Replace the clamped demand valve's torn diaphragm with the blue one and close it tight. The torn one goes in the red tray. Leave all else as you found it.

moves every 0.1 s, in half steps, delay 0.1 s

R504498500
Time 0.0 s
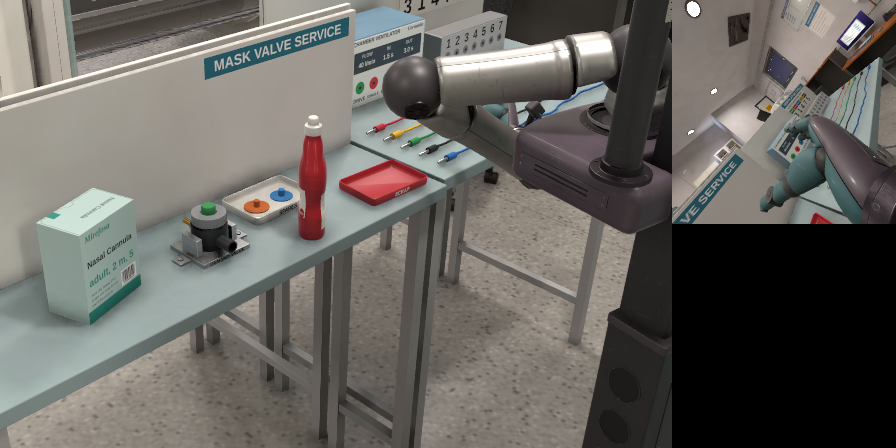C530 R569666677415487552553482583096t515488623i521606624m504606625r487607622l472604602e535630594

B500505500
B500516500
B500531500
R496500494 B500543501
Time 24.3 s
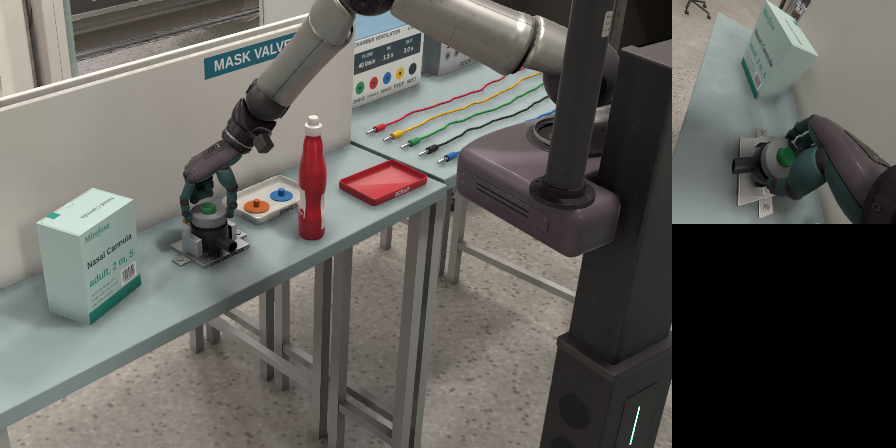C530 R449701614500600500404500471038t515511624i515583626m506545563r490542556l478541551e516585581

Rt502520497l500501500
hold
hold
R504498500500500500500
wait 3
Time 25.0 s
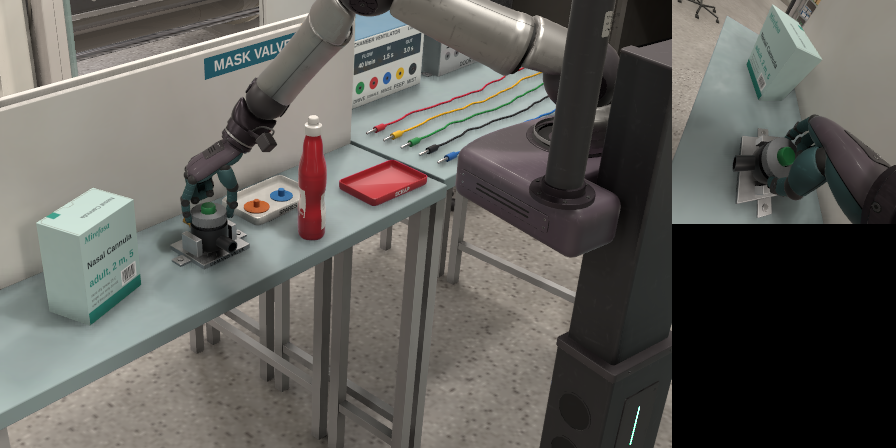C530 R449701614500600500405500470037t515512624i515584625m506545563r490543556l478542551e516585581

R502498500500518500500t502514499i502481498
R500498502500538500500t501505500i501494500
R500498502500568500500t500499500i500501500
R500498500500594500500t500497500i499503500
R500498500500616500500t500497500i499503500
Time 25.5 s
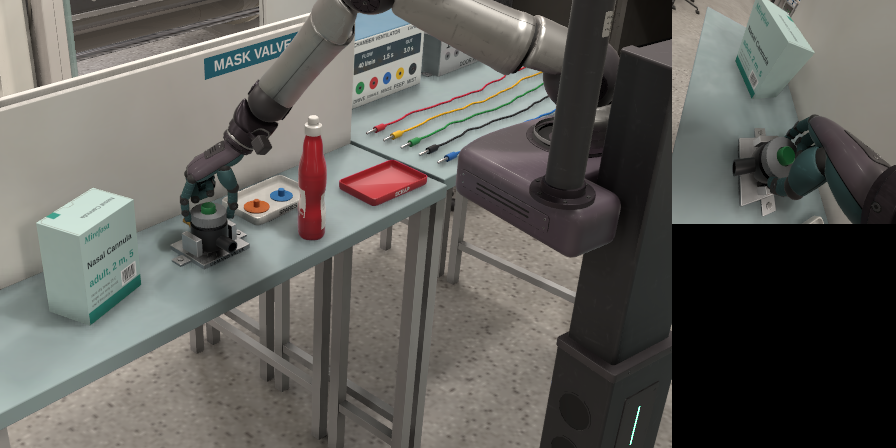C530 R449701614500600500400500493040t514511624i515586626m506545563r490543556l478542551e517582577

R500498500500626500500
R500498502502634502500i500499500
R502496502502638502500e503494516
R504496500502640500500t501500500
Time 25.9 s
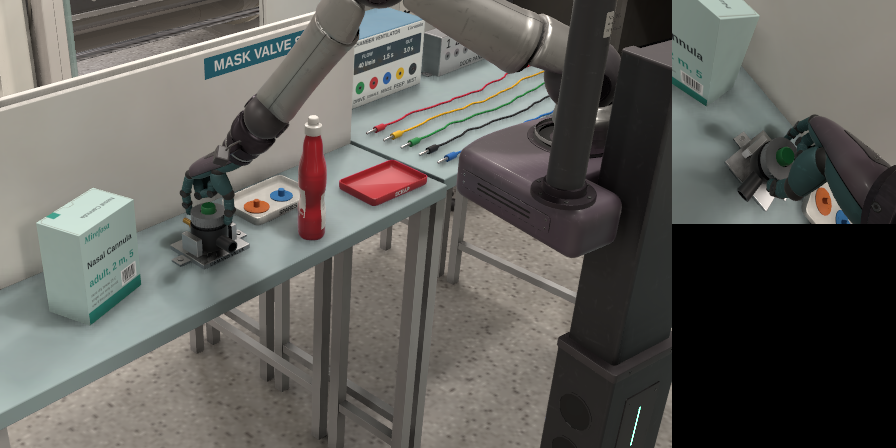C530 R449701615500600500420500560044t514507624i515587626m506545563r490543556l478542551e519579573

R504496498500642500500
R504498496500642498500
R504500494498642498500t502503500
R505500492498636500500t503504500
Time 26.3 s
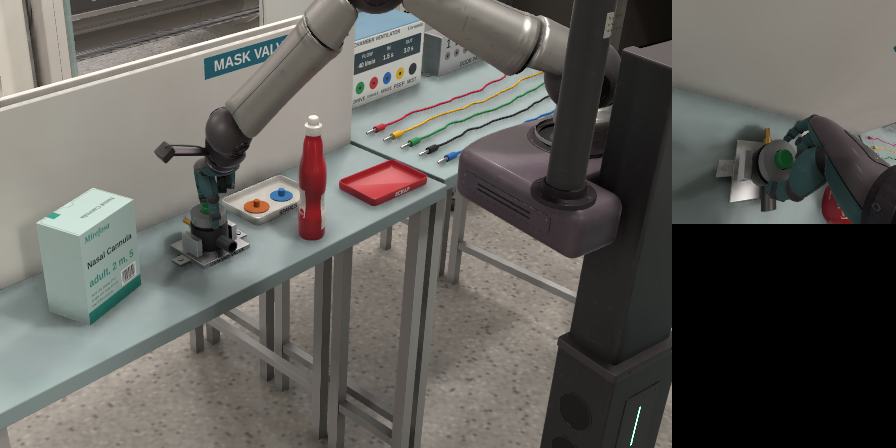C530 R449700615499600501487499599045t513505624i515587626m506545563r490543556l478542551e515587575

R506500494498626500500t502501500i500496500m500498512r500498510l501497509
R504498494498604500500t501499500
R504498496498576498500i500496500
R504498496498534498500i500496500
